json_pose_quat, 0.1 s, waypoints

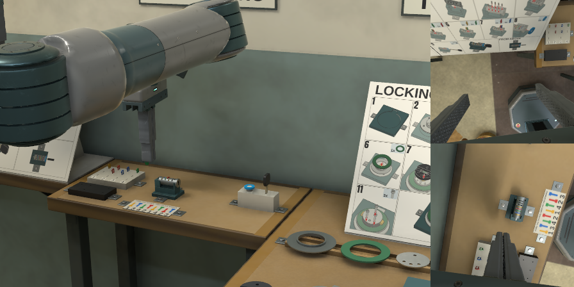R 722 -80 78, 1 0 -100, -100 0 -1, 1. L 613 272 306, 0 0 -100, 0 -100 0, 128. Camera -635 -754 590, 89 34 -31, 35 -94 -2
{"right": {"position": [0.722, -0.080, 0.078], "rotation": [0.002, -0.705, 0.709, -0.003], "gripper": 0.001}, "left": {"position": [0.613, 0.272, 0.306], "rotation": [0.001, 1.000, 0.001, -0.001], "gripper": 0.128}}

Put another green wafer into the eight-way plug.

{"right": {"position": [0.704, -0.119, 0.078], "rotation": [0.002, -0.282, 0.959, 0.001], "gripper": 0.000}}
